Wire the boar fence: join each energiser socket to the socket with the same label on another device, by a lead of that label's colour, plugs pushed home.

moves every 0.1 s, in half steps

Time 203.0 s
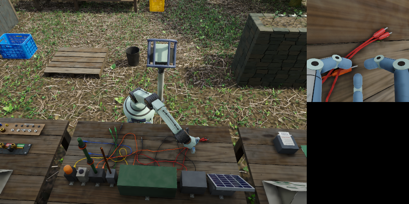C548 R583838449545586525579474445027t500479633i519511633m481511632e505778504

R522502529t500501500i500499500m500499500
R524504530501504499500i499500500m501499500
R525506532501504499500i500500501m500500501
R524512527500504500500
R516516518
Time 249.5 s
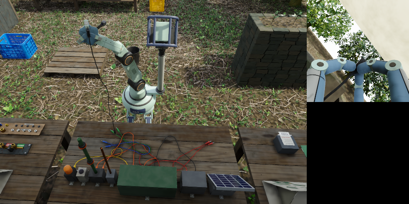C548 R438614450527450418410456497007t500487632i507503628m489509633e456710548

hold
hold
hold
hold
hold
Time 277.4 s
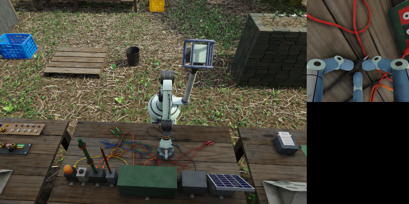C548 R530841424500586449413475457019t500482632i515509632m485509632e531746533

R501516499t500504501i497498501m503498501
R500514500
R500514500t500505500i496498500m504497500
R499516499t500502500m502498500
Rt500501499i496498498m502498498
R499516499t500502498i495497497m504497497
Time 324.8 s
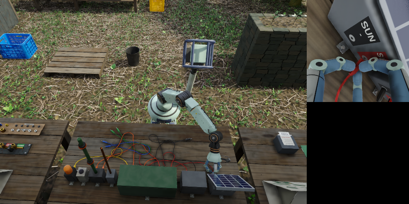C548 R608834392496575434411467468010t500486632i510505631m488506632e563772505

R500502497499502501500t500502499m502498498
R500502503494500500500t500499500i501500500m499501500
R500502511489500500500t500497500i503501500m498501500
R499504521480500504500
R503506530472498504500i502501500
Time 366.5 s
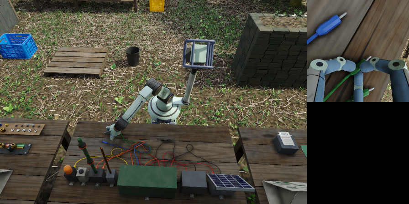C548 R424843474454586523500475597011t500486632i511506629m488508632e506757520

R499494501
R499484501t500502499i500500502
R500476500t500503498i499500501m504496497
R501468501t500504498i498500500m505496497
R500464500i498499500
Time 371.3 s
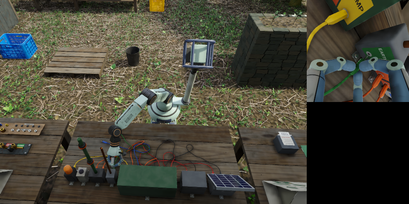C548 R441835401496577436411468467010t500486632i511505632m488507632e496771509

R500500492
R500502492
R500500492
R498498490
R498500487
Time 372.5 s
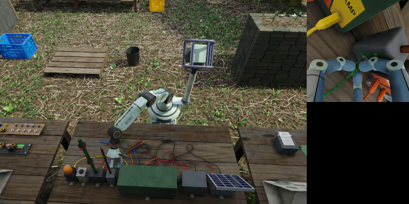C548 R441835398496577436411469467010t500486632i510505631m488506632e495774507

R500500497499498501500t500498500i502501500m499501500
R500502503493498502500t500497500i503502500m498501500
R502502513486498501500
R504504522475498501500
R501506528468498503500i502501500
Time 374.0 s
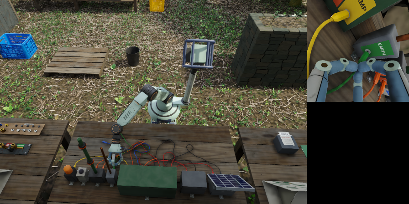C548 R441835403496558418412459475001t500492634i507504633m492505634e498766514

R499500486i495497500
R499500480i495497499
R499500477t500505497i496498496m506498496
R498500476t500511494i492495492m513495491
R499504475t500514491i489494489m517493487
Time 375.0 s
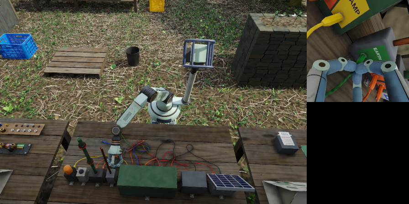C548 R441834400496558418412459475001t500489633i503501631m490504632e497768512

hold
R499508480
R498508479
R498508476
hold
R499508477
R499508477
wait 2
R499508483i498500500m507499499
R500508489t500505498i502502501m504501500
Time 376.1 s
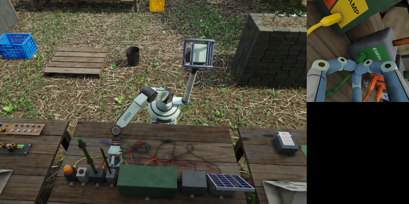C548 R441834399496558418412459475001t500488634i502501630m490503631e497768512

R501506493t500499498i508505502m499503501
R501504496t500497499i511506502m497504502
R501498499t500493499i511507502m494506502
R502490504t500495500i507504501
R501482514501504499500t500493500i508505501m493505501
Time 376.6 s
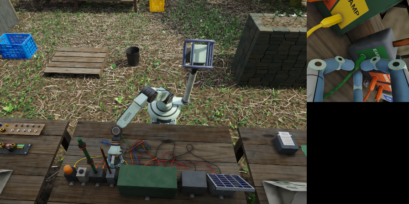C548 R441834400496558418412459475017t500483633i514508633m486508632e498767512

R502478524503508500500m495503500
R506478532503518500500i504502500
R509476538504530498500
R510480539507538498500
R509484541508540497500
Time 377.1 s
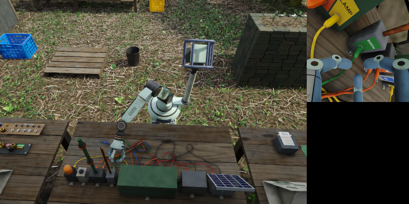C548 R442828409480561423409460493028t500478633i519511633m481511633e507758519

R507488537508536497500
R507490528506528497500
R505494524504524498500
R505496521504520498500
R504496520503518497500
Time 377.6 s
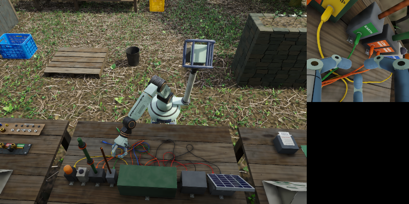C548 R443825417462565434409461515028t500478633i519511633m481511633e514753524

R504498520503518497500
R504498520503518497500
R504496520503520497500
R504496525503522497500
R505498527503524497500
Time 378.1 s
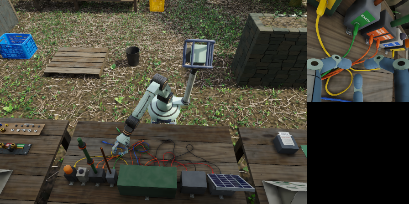C548 R444824423453567443412463530028t500478633i519511633m481511633e518750527

R507496534504528496500
R506496541505534494500
R508498551505542494500
R509498558504550493500
R511500562504552493500
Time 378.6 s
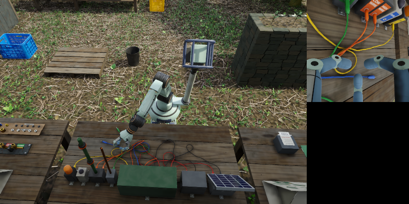C548 R445823436440571465425465557028t500478633i519511633m481511633e522748530

R510502563504552490500
R508506562504552490500
R508508562502552489500
R507512561502552489500
R507512558501552490500
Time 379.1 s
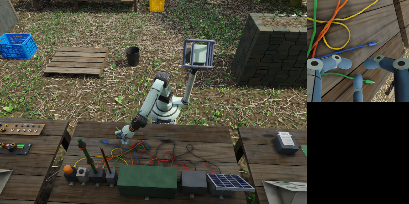C548 R446825454437577497457469585028t500478633i519511633m481511633e522748530

R504516555500552489500
R502518554498552490500
R501520550498552490500
R500520544498552490500
R497522538497548492500
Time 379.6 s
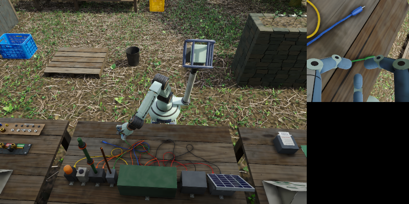C548 R447830469449583524500472596028t500478633i519511633m481511633e519751526

R496524531495542493500
R493526529497534494500
R493526526498526496500
R494526519499516499500
R493522513499508499500
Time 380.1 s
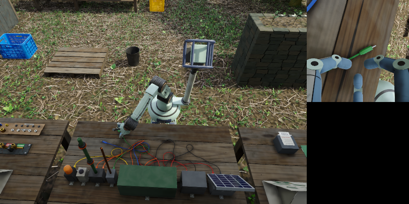C548 R445837476461585535526474593028t500478633i519511633m481511633e515753523

hold
R499504501
R500500500500500500500
hold
R497500500t500504500i497498500m504498500
R488500508500502500500t500503499i497498499m503498499
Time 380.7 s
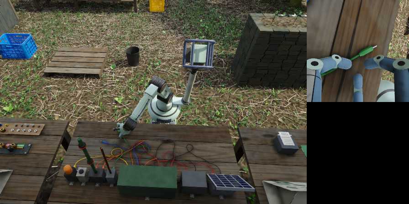C548 R445838477462586535528474593027t500479633i519510633m481511633e514753523

R474502517500504500500t500503500i497499500m503498500
R466504523500506500500t500502499i497499499m502498499
R464508524500506500500t500499500i500501500m499500500
R474514519500504500500t500501499i497498498m503498498
R486518512t500499500i501500500m500500501
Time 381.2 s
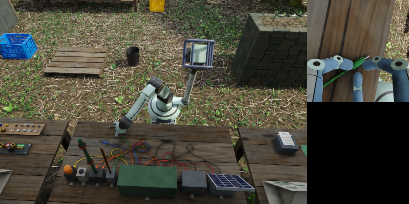C548 R437840482464586537532474591021t500481632i515509632m484509632e510755522

R496518504t500502499i497498499m503498499
R500518500t500504501i497498501m503499501
R500516500m504498501
R500512500t500504501i497498501
R500514500t500504501i501500501m499500501
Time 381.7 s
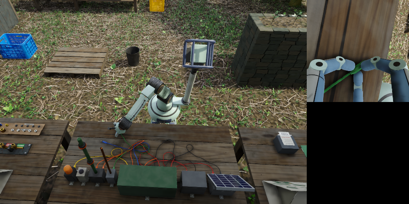C548 R436843483464586536532475591014t500485633i514508632m488508633e510755522

R499516501t500501499i498499499m501498498
R499516501t500502498i495497498m504496497
Rm503496497
Rt500501499
R499512501
R499504501
R499496501
R500486500i497499500m504497498
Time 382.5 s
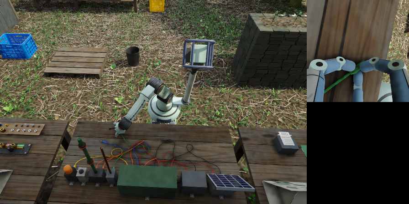C548 R436843483464586537532474591012t500486632i511506630m488507632e510755522

R500476500m505497497
R500468500t500504498i499499500m506496497
R500462500
R500464500m505496496
R501472501
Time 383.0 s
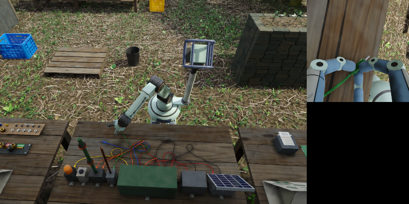C548 R436834483464586536532475591010t500486632i510505631m489508632e511753524

R500484500m505495496
hold
hold
hold
Rm504494495
hold
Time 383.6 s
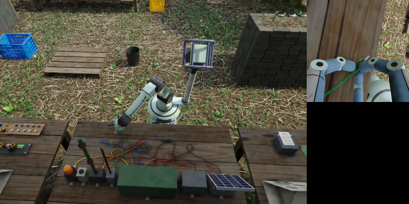C548 R436832483464586537532474591009t500486632i510505630m489507632e511753524

R501498499m505493495
R510484490500494503500t500505497i499499500m506493494
R518468481500484503500
R529466472499470504500
R534472466499458504500i499500500
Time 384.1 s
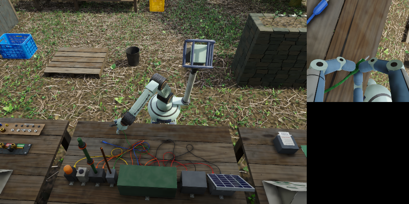C548 R441826478456585529517476595009t500486632i509505630m489507632e515751527

R539476460497452506500m507492493
R544480456497448506500t500506496i498499499m508492492
R550484448496446504500t500507495i497498498m509491491
R553488443496446504500i496498498
R554492441495446506500i497498499
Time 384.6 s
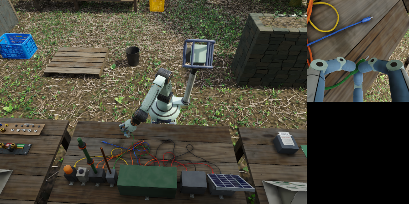C548 R454822464444583502470478593009t500486632i509505630m489507632e525745536

R557496438493446505500m509490491
R561498434493446502500
R561500431493446502500i499500500m509490490
R561502428493446502500
R561504428493446502500
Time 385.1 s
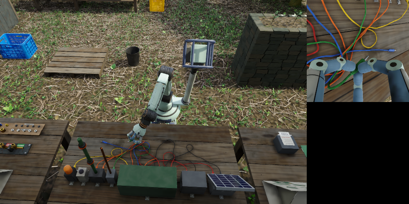C548 R471822445450581469429481568008t500486632i508504629m489507632e530743542

R561508428492446500500i500500502
R558510428493446499500
R554512430493448499500
R547514434493450499500
R540514442494454497500
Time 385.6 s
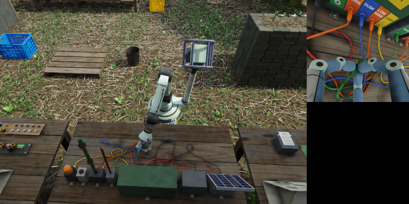C548 R487825426471578445405484527009t500486632i509505631m489507632e529744539

R535512448494458497500
R529514454494464497500
R525514458496466496500
R524514459497464497500
R524514459496462499500
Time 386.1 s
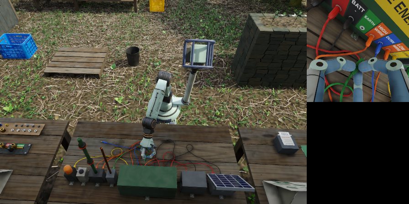C548 R496829414494577436401487494009t500486632i509505631m489507632e526747531

R521514460494462497500t500505497i501501501m506493494
R520516458496462496500
R515518457496466496500m507492493
R514520458497472497500
R509520467499482499500i494497496m507495496
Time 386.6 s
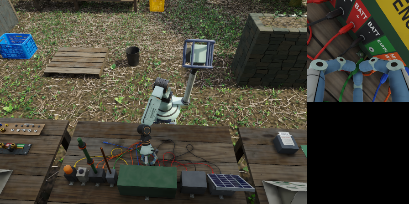C548 R502833403516575435407490465010t500486632i510506632m489507632e521754520

R503516476499492499500
R501508487
R500504497500498500500
hold
hold
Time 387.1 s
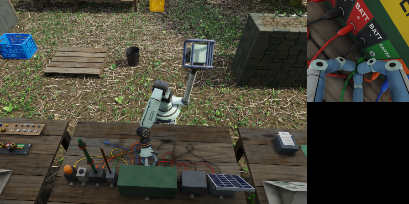C548 R502835401518574436408490463007t500486632i507504629m489507633e519756517

R497498497492506500500
R496496496485510502500
R497498497485510502500
R497500497489508500500
R497500497494506500500
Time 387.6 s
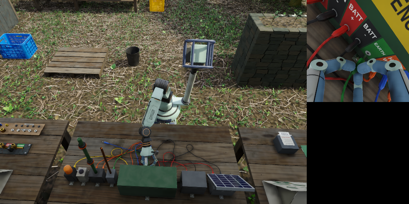C548 R501834400512567427405486471007t500486632i507504629m489507633e521754519

R499500499497502500500
hold
hold
hold
R500500497
R500500494
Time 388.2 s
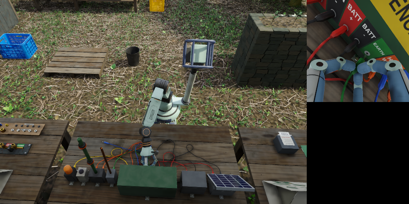C548 R501834400512567426405486471007t500486632i507504629m489507633e521754519

R500500492
R498502490
R498502490
R500500489
R500500489t500507496i497498498m509494493
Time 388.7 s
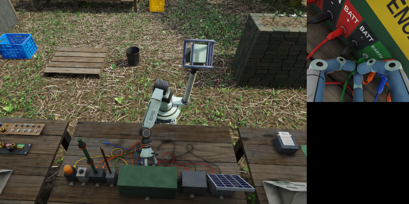C548 R501834397512567426405486472007t500486632i506504629m489507633e520755518

R498500487t500508496i496498498m510494493
Rt500509495i495497497m511493492
hold
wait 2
R500502494t500508495i498498499m510494492
Rt500503497i503501502m505497495
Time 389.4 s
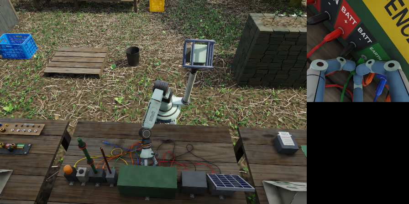C548 R501834396512567426405486472005t500486633i504503627m489507633e520756517

R500502500t500498499i508505505m499500498
R502502507494500500500t500497500i510506506m496502500
R503504517487500502500t500496500i510506505
R502506524485500502500t500497501i505503502m496502501
R501508523487500502500t500497501i502501501m497502501
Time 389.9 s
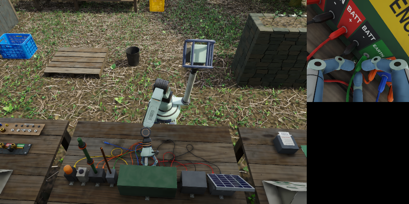C548 R502835399512561421405483473018t500483632i515509632m486508632e521754519

R501504517490500502500t500505501i496497500m503498500
hold
R500502503
R500502500t500505500i496498500m504497500
Rt500505499i496498500m504498500
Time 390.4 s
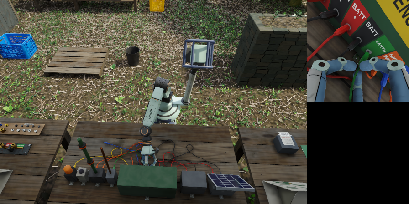C548 R502835401511557419405481474009t500488633i511506632m489506633e521753521

R500500497t500505499i496498500m504498500
Rt500505500i500501500m505498500
R501500496t500505500m505498500
R501500493t500503499i502501500m501500499
R498500487t500505496i492495495m507495494
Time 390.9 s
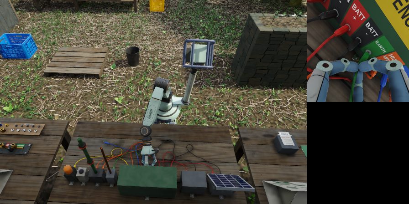C548 R502835401511557419405481474003t500493634i509506633m491506634e521753521

R498500482t500510492i485491490m514491488
R498500476t500508494i488493492m512492491
R498500473t500505498i494496497m508494496
R497502470t500503499i498498499m505496498
R497506470
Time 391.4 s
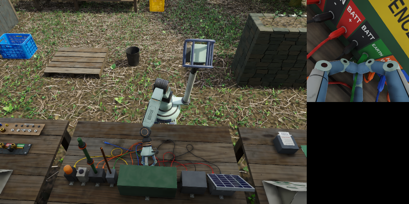C548 R501834398511558419405481474000t500493631i505503630m492504631e521755519

R498506476t500505499i497498499m506497498
Rt500506499i496498498
R499506477t500507499m508496497
Ri495498498
Ri495498497
R499506483t500504500i498499499m505498498
R500506489t500497502i504503502m499501501
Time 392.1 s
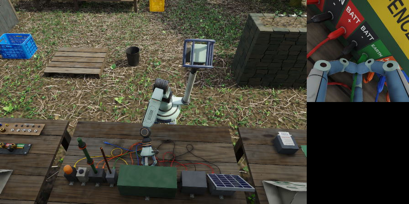C548 R501834398511557419405481474000t500492630i505502630m492504630e521755519

R498506493t500493502i509505503m495504502
R498502496t500491502i510506503m494505502
R499496499t500490502i509505502m492507503
R499490504t500492501i506504501m492506502
R496482513500504500500t500490501i506504500m490507502
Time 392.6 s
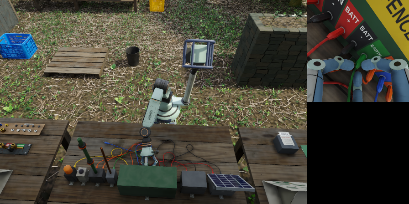C548 R501834398511557419405481474020t500481632i515509633m485508632e521754519

R495480520503506500500t500492501m491507502
R492482523507510501500t500497500m494506501
R494486521510516501500t500502500m498502500
R494488519513518501500m503498499
R494488516513518501500m504497499
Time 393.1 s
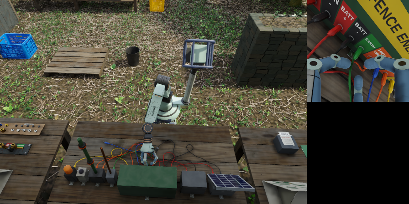C548 R499829404502563422403482483032t500477633i519511633m477514633e524750525

R492492514511518500500m504497499
R493494513510518498500
R495494512513518498500
R493496513513518498500
R491496516513520498500
